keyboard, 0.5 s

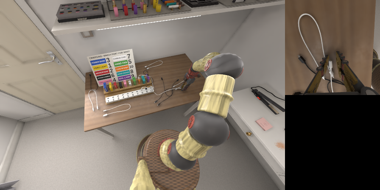R 417 804 559, 0 100 -1, 20 -1 -98, 27. Base. Camera 827, 0 86 51, 100 0 0

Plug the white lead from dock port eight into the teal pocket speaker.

> a19 f1 s7
